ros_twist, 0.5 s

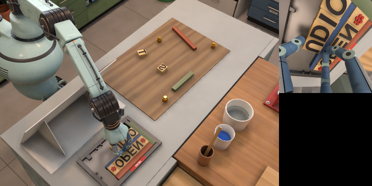R -234 -718 41, 0 -23 -97, -9 -97 23, 35, tips 0 -58 147, 9 5 146, -8 5 147. Base. Camera -647 -1108 1116, 49 37 -79, 61 -80 1

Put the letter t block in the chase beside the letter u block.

twist: {linear: {x: 0.023, y: 0.016, z: 0.056}, angular: {x: 0.00, y: 0.00, z: 0.03}}
gripper: {position: 0.036}
thumb: {thumb_x: 0.000, thumb_y: 0.000, thumb_z: 0.000}
index: {index_x: 0.000, index_y: 0.000, index_z: 0.000}
middle: {middle_x: 0.000, middle_y: 0.000, middle_z: 0.000}
cmd_vel: {linear: {x: 0.000, y: 0.000}, angular: {z: 0.000}}
